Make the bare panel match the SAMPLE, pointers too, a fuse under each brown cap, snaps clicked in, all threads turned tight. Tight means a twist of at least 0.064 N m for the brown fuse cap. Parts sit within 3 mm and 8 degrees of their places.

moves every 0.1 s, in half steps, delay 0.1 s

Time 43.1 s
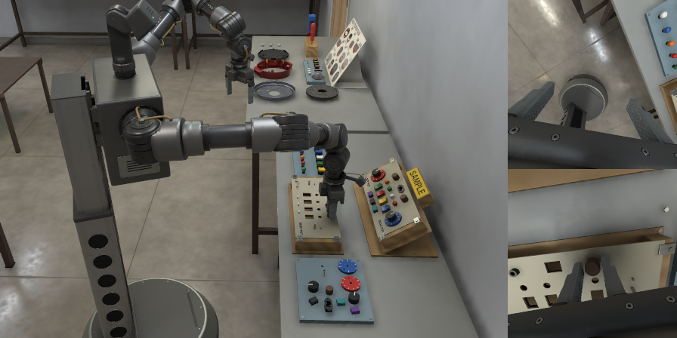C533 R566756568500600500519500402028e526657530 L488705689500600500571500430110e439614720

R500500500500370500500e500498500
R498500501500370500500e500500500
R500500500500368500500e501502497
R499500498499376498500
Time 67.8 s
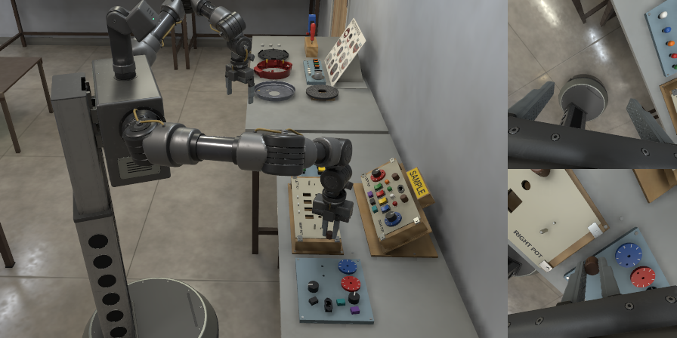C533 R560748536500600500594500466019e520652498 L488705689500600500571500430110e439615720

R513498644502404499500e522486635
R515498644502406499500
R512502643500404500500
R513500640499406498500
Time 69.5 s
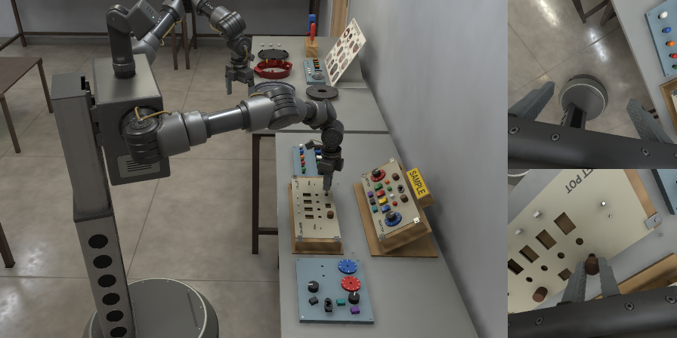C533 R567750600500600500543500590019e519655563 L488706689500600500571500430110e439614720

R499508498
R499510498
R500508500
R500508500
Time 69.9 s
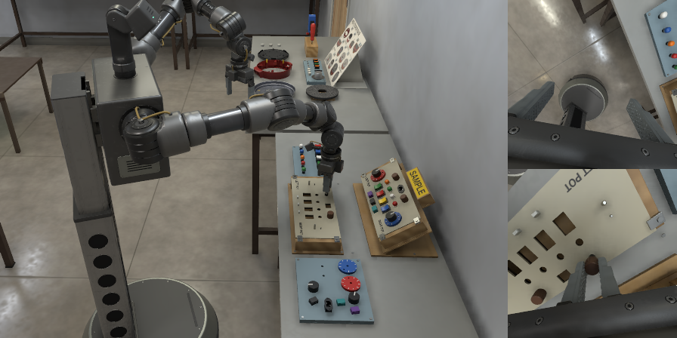C533 R567752600500600500543500590019e519656563 L488706689500600500571500430110e439614720

R500508500
R500508500
R500508500
R500508500
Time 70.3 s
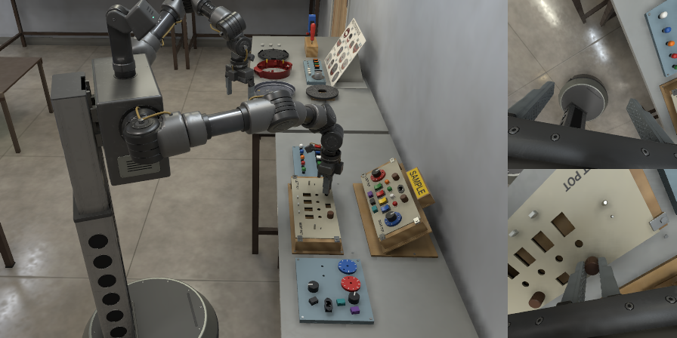C533 R566754600500600500543500590019e519658563 L488706689500600500571500430110e439614720

R500508500
hold
R500502500
hold
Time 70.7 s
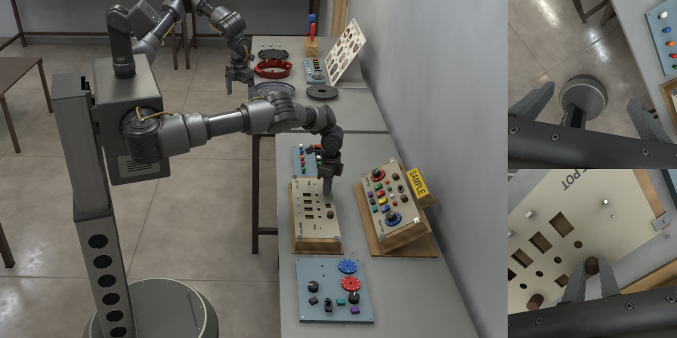C533 R567755600500600500543500590020e519659563 L489706689500600500571500430110e439614720

hold
R500502500500538500500
R500502500500578500500
R500502500500610500500
R500502500500622500500
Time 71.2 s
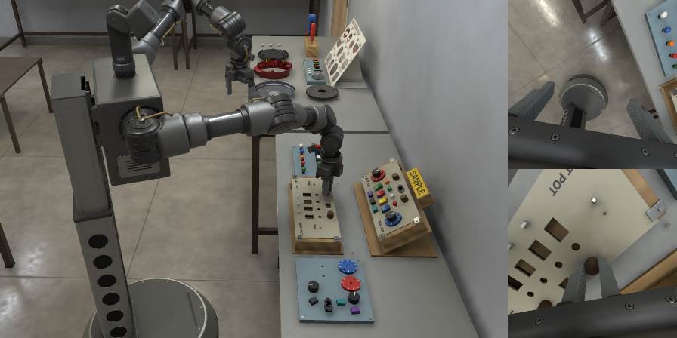C533 R567755600500600500563500578019e519660563 L488705689500600500571500430110e439614720

R500502500500630500500
R501502502500632500500
R501500502500634500500
R501500502502632499500
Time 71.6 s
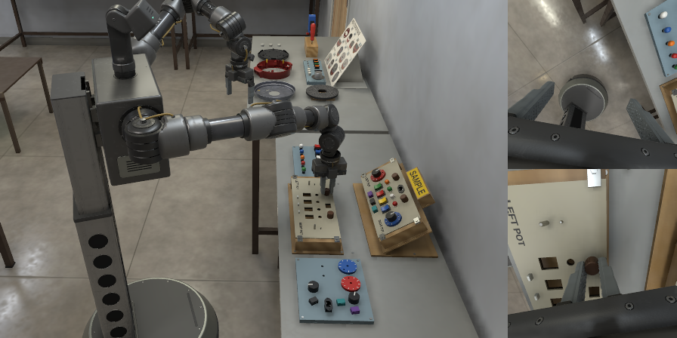C533 R566755600500600500600500503019e519665564 L488705689500600500571500430110e439614720

R503500501502632499500e498512505
R503500501502632499500e499504503
R503500501502632499500e500502500
R503500501502632499500e500502500
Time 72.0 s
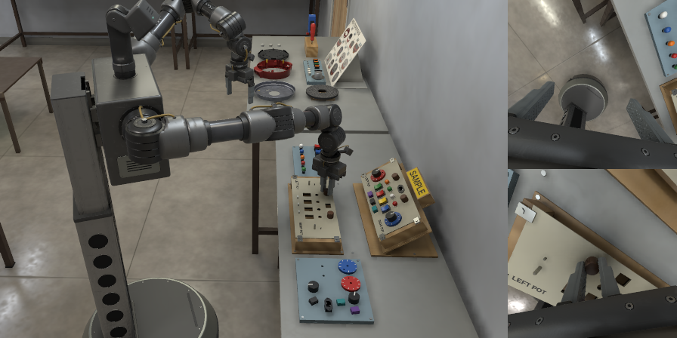C533 R566755600500600499565500424019e518668566 L488705689500600500571500430110e439614720

R503500501502632499500e500500500
R503500501502634499500e502500499
R503500501502634499500e501500497
R502500499502630499500e503502497
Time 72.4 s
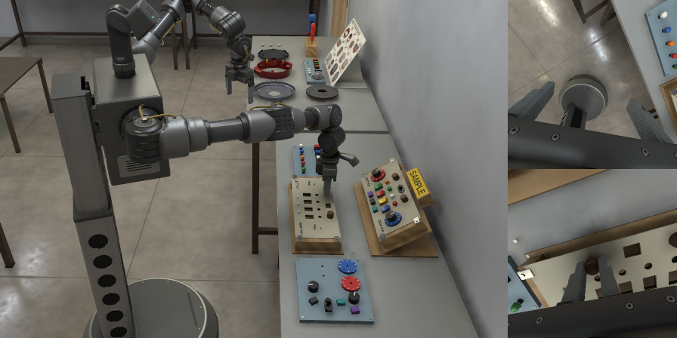C533 R566755600500600500480500402019e518669566 L488705689500600500571500430110e439614720

R502500499502632499500e503502497
R502500499502632499500e503500497
R502500499502632499500e503498497
R502500499502630499500e503498497
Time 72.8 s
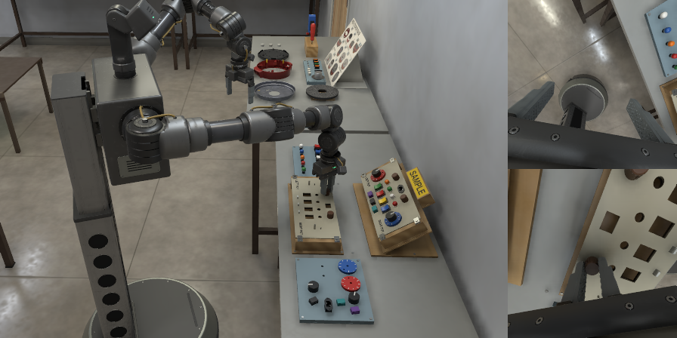C533 R566755600500600500411500454019e518669566 L488706689500600500571500430110e439614720

R502500499500632500500e499496498
R502500499500630500500
R502500499500632500500e499498498
R502500499500632500500
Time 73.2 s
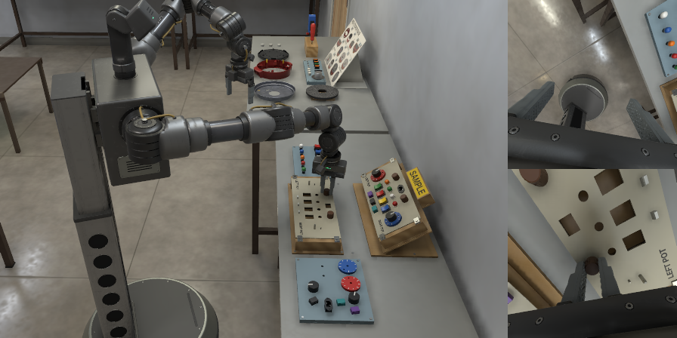C533 R566756600500600500408500540019e518669566 L488706689500600500571500430110e439615720

R501500497499620498500e501498497
R499500498499602498500e504500494
R499500498500564500500
hold
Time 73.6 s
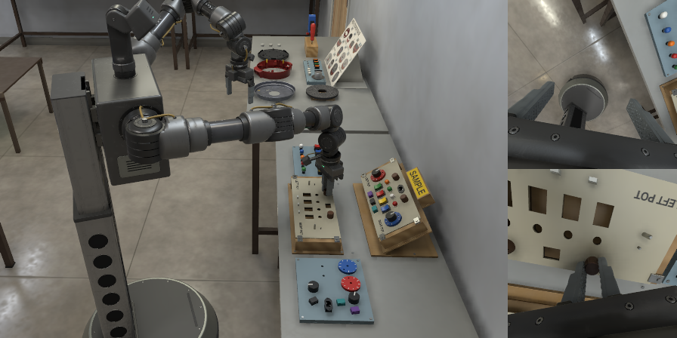C533 R567756600500600500467500594019e518669566 L488706689500600500571500430110e439614720

hold
hold
R500498500500500500510
R500498500500500500508
hold
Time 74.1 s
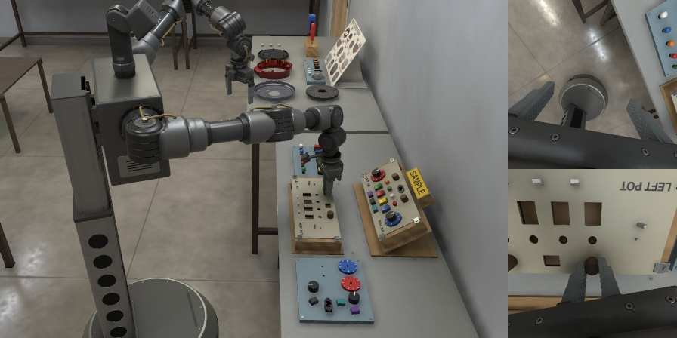C533 R567756600500600500478499598019e518670566 L488706689500600500571500430110e439614720

hold
R500500500500482500500
R500500500500452500500
R500500500499418498500
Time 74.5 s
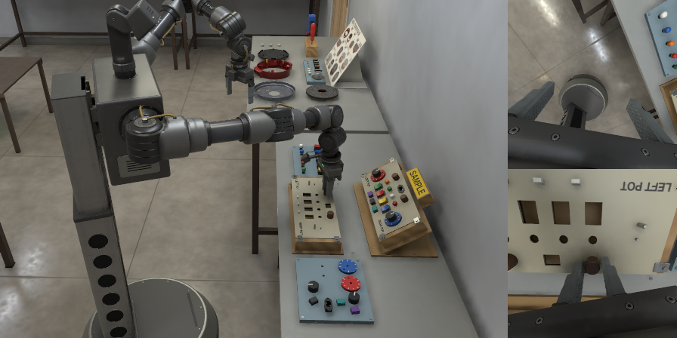C533 R567755600500600501475499597027e518669566 L488706689500600500571500430110e439614720

R499500498497390499500e507472491
R499500498498374501500
R499498498498370501500e501478497
R498500501500370500500e502492495
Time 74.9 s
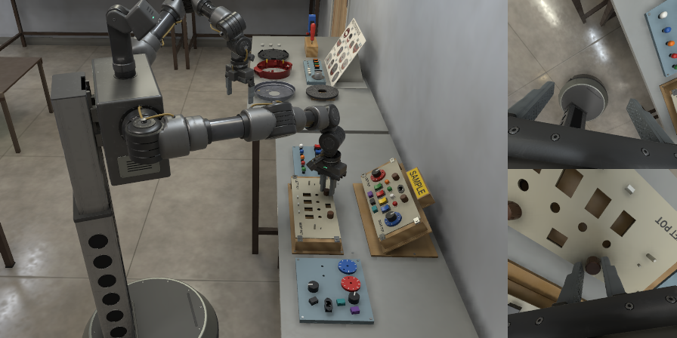C533 R567756600500600500419500559027e519665565 L489706689500600500571500430110e439614720

R500500500500370500500e501498497
R500500500500368500500e500502500
R500500500500368500500
R500500500500368500500e500498500
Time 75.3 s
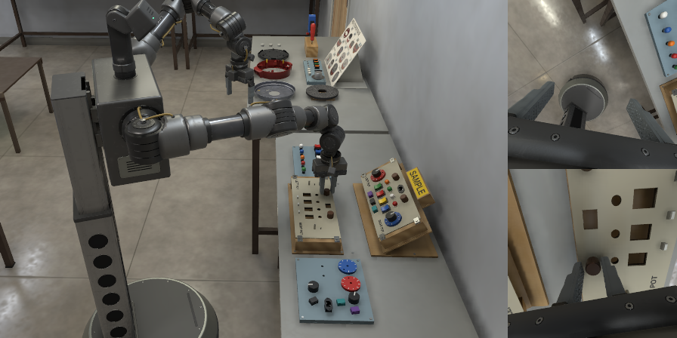C533 R567755600500600500403500474027e519664564 L489705689500600500571500430110e439614720

R499500498500370500500e499502498
R500500500499370498500e501506497
R499500498499370498500e502500495
R500500500500370500500e501502502
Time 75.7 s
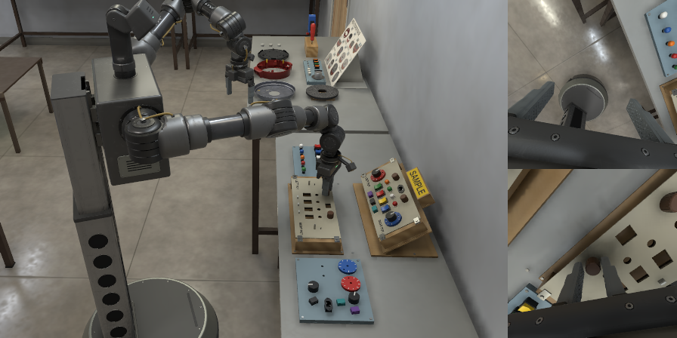C533 R567755600500600500460500408027e519664564 L489705689500600500571500430110e439614720

R500498500500368500500e500498500
R499500503500368500500e498500501
R500500500499368498500e501500497
R500500500497368499500
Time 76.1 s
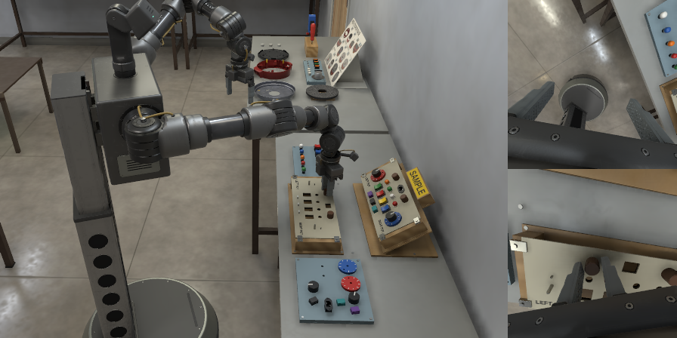C533 R567755600500600500546500411027e519664564 L489705689500600500571500430110e439614720

R501498497500368500500e501496497
R497500499498378501500e498502501
R499500498500394500500e501506497
R501498502500424500487
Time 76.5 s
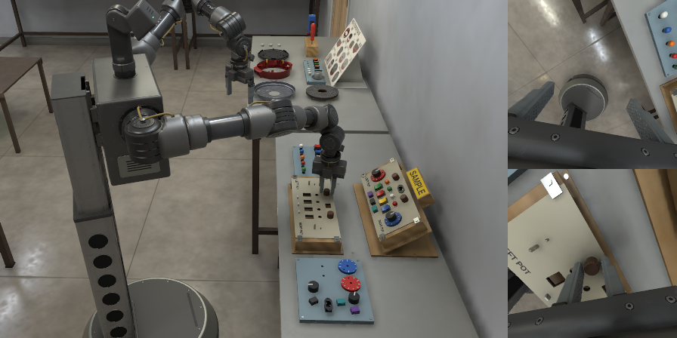C533 R567756600500600500598500479027e519664564 L488706689500600500571500430110e439614720

R502500499500462500500
hold
R500500500
hold
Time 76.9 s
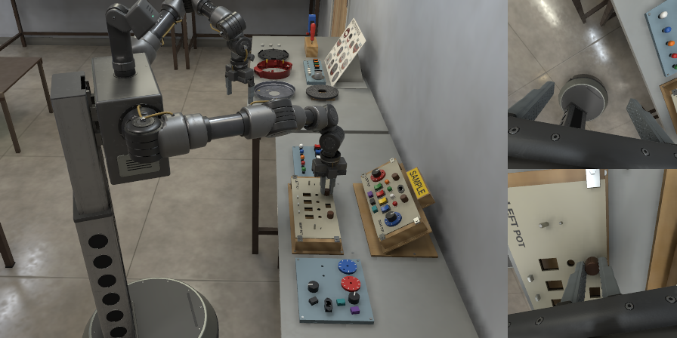C533 R566755600500600500599500513020e519663564 L488706689500600500571500430110e439614720

hold
R502500499500514500492
R502502499500538500500
R502502499500572500500
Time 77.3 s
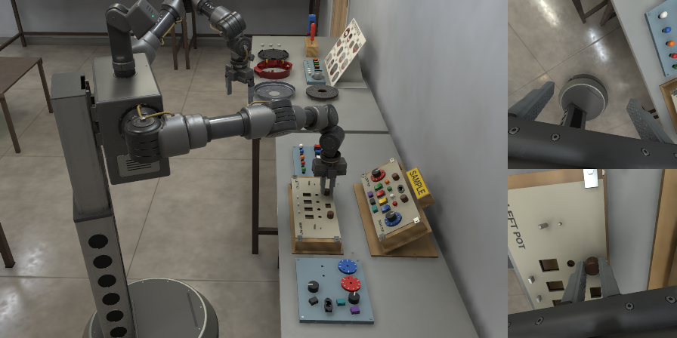C533 R566755600500600500600500508019e519664564 L488705689500600500571500430110e439614720

R502502499500604500500
R502502499502622499500
R502502499502630499500
R502502499502634499500e501514502
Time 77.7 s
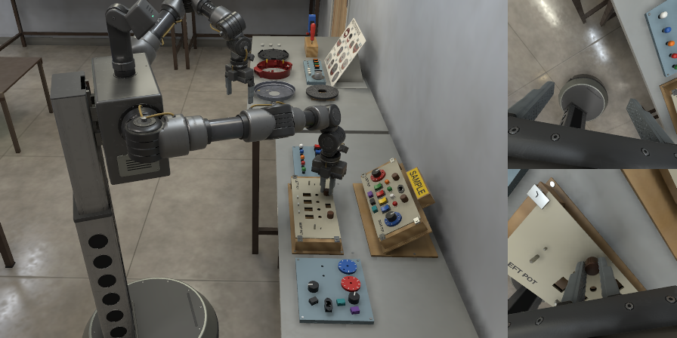C533 R566756600500600500582500442019e518667565 L488705689500600500571500430110e439614720

R502502499500632500500e499504503
R502502499500634500500e499498498
R502502499500632500500e499498498
R502502499502632499500
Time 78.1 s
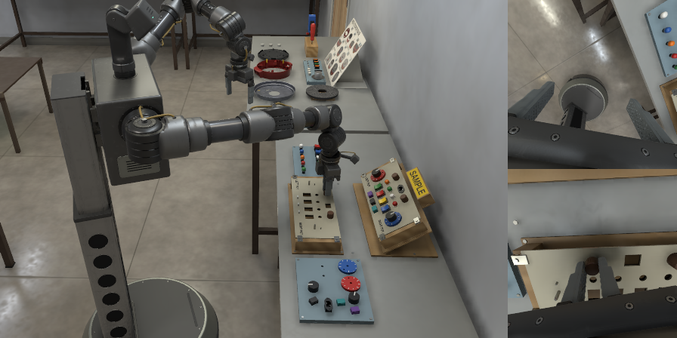C533 R566756600500600500505500400019e518669566 L488705689500600500571500430110e439614720

R502502499502632499500e501504497
R502502499502632499500e501500497
R502500499500630500500e499498503
R502500499500630500500e500498500
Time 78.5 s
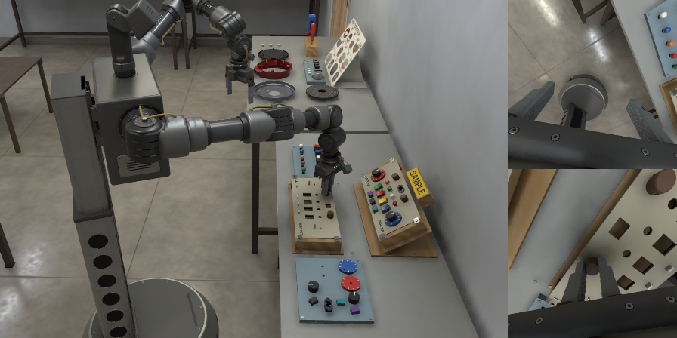C533 R566756600500600500425500434019e518669566 L488705689500600500571500430110e439614720

R502500499500632500500e501496497
R502500499502632499500
R502500499501630497500e503504497
R502500499500630500500e499496498
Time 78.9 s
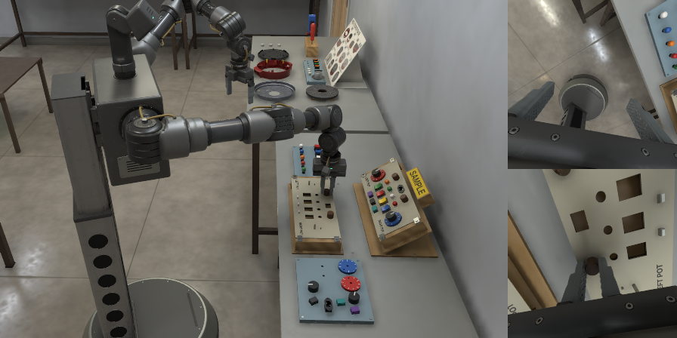C533 R566756600500600500402500517019e518669566 L488705689500600500571500430110e439614720

R502500499500632500500e500494500
R502500499499618498500
R502500499499594498500e502498499
R502500499500562500500
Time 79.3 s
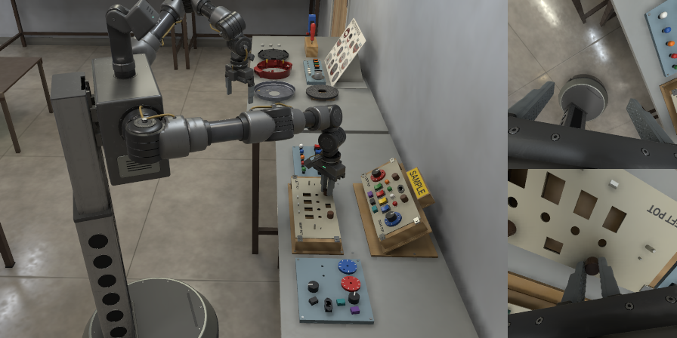C533 R566756600500600500447500585019e518669566 L488705689500600500571500430110e439614720

R502500499500530500500
hold
hold
R502500499499500498510
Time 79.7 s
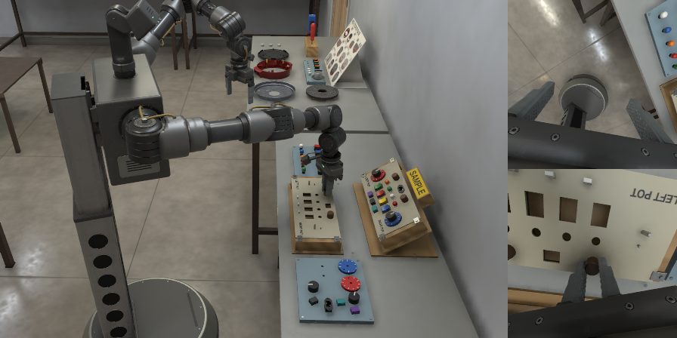C533 R566756600499600500465500594019e518669566 L488705689500600500571500430110e439614720

R502500499499500498508
hold
R500500500500498500500
R498500501500492500500
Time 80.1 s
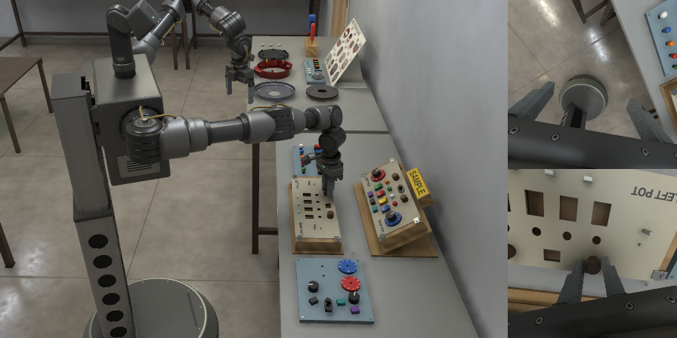C533 R567756600500600500465500594027e518669566 L489706689500600500571500430110e439614720

R498500501500466500500
R500500500500434500500
R500498500500402500500
R500500500500382500500
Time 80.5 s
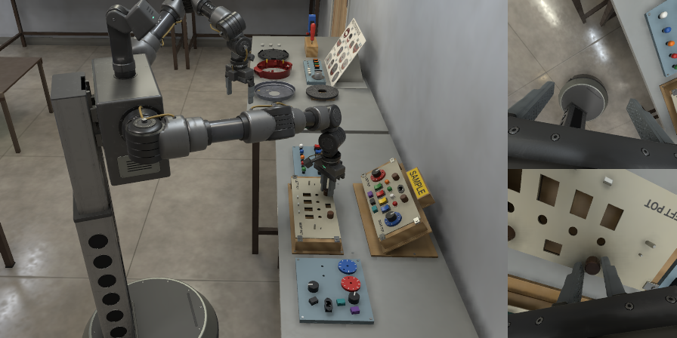C533 R567756600500600500439500579027e518668565 L488705689500600500571500430110e439614720

R500498500500372500500
R499500498500370500500e502486495
R500498500500368500500e500496500
R500500500499370498500e501500497
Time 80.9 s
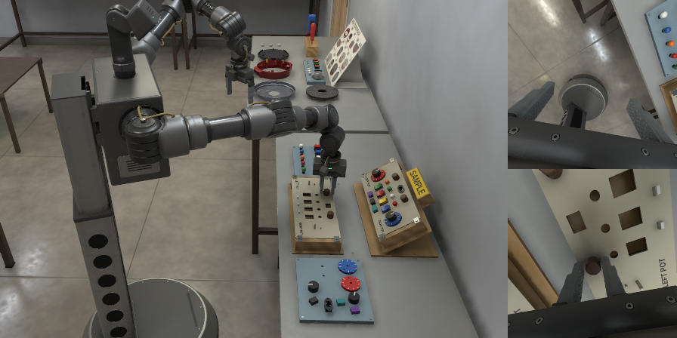C533 R567756600500600500400500504027e519664564 L488705689500600500571500430110e439614720

R498502501499370498500e501500497
R500500500499368498500e501500497
R500500500498368501500e498502505
R500500500498370501500e498502505
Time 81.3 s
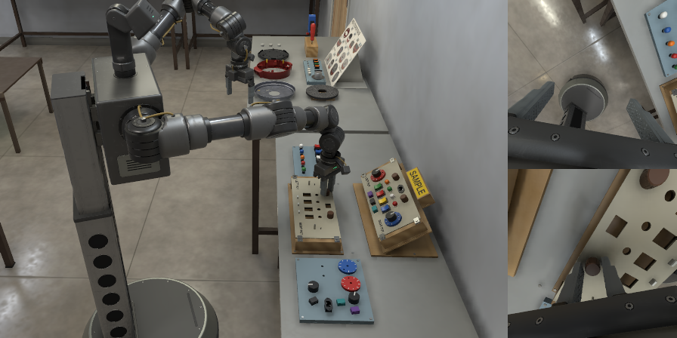C533 R567756600500600500434500425027e519664564 L488706689500600500571500430110e439614720

R498498501500368500500e501498497
R500498500500368500500e500496500
R499500498500370500500e500500500
R500502500499370498500e502504499
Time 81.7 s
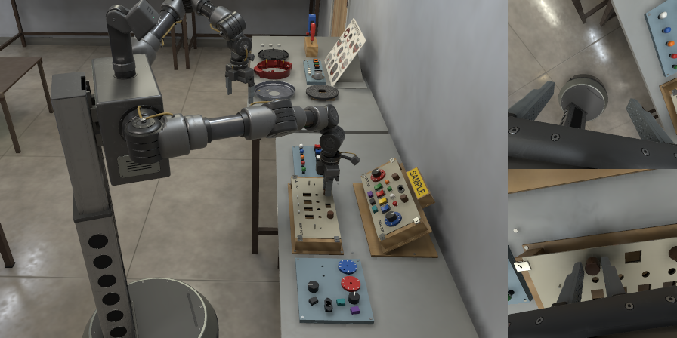C533 R567756600500600500518500402027e519664564 L488705689500600500571500430110e439614720

R500500500500368500500e500500500
R500500500500368500500e500498500
R500498500500368500500e500498500
R499500498499370498500e502500495
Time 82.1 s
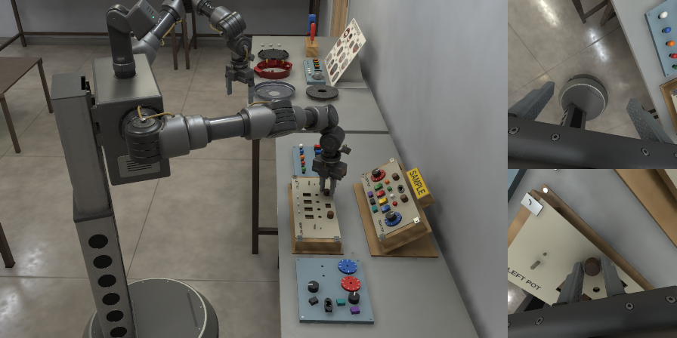C533 R567756600500600500588500452027e519664564 L489706689500600500571500430110e439614720

R499500498499386498500
R500500500500408500487e503498501
R500498500500444500500
hold
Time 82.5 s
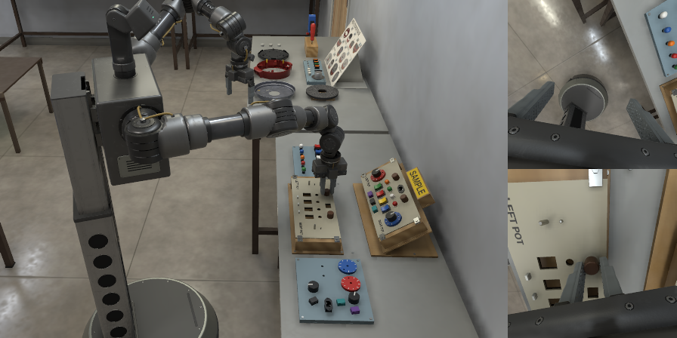C533 R566756600500600500598500522020e519663563 L488706689500600500571500430110e439614720

R501500502500496500500
R501500502500504500500
R501500502500526500492
R501502502500554500500
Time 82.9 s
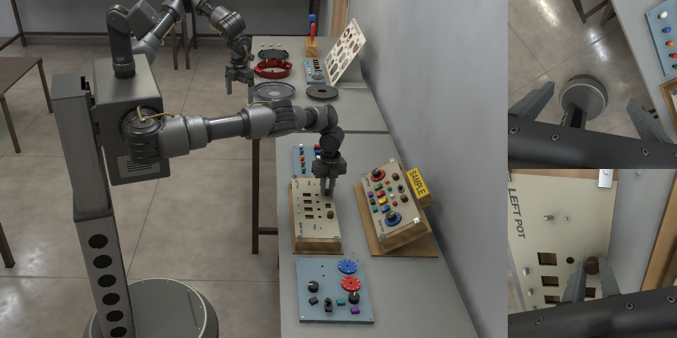C533 R566756600500600500597500525020e519663564 L488705689500600500571500430110e439614720

R501502502500588500500
R503502501502614499500
R503502501502628499500
R503502501502632499500
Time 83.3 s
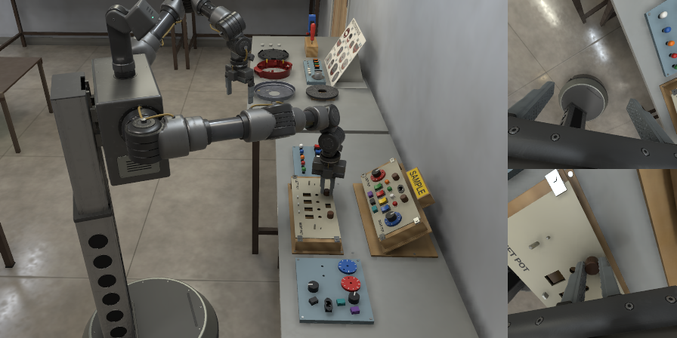C533 R566756600500600500593500464020e519667565 L488705689500600500571500430110e439614720

R503502501502634499500e498512505
R503502501502634499500e500500500
R503502501502634499500e501498497
R503502501502632499500e501500497
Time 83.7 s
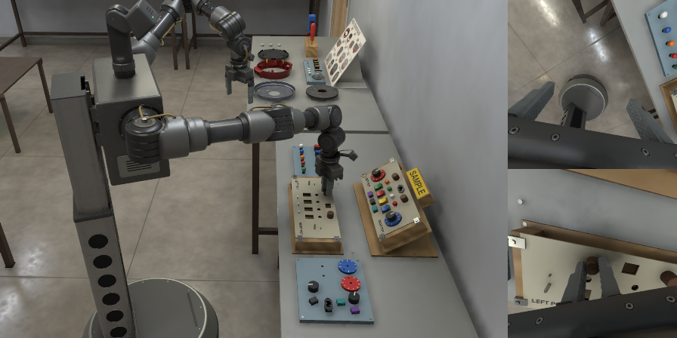C533 R566756600500600499530499405020e518669566 L488705689500600500571500430110e439614720

R503502501502634499500e501500497
R503502501502634499500e501498497
R502502499502632499500
R502500499502632499500e500504496
